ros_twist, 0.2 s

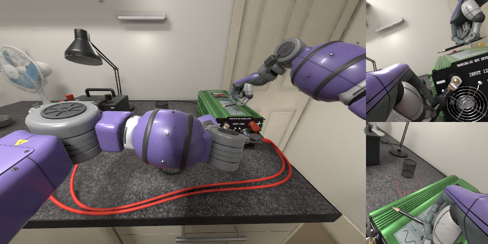R 677 -215 170, -10 21 -97, 89 46 1, 0, tips 18 38 107, 19 52 108, 6 45 63, -10 44 55. L 591 -101 89, 57 -18 -80, -81 -29 -52, 2, tips 16 -32 125, 24 -52 125, 6 -48 124, -10 -43 56. Base. Head 0 29. Camera 201 1 351, 88 0 -48, 0 -100 0

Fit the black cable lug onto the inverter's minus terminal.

right_twist: {linear: {x: 0.010, y: 0.005, z: -0.075}, angular: {x: 0.02, y: 0.04, z: 0.00}}
right_gripper: {position: 0.000}
right_thumb: {thumb_x: 0.000, thumb_y: 0.000, thumb_z: 0.000}
right_index: {index_x: 0.000, index_y: 0.000, index_z: 0.000}
right_middle: {middle_x: 0.000, middle_y: 0.000, middle_z: 0.000}
right_ring: {ring_x: 0.000, ring_y: 0.000, ring_z: 0.000}
left_twist: {linear: {x: 0.001, y: 0.001, z: -0.002}, angular: {x: -0.12, y: 0.27, z: -0.13}}
left_gripper: {position: 0.000}
left_thumb: {thumb_x: 0.000, thumb_y: 0.000, thumb_z: 0.000}
left_index: {index_x: 0.000, index_y: 0.000, index_z: 0.000}
left_middle: {middle_x: 0.000, middle_y: 0.000, middle_z: 0.000}
left_ring: {ring_x: 0.000, ring_y: 0.000, ring_z: 0.000}
cmd_vel: {linear: {x: 0.000, y: 0.000}, angular: {z: 0.00}}
head: {pan: 0.00, tilt: 0.00}
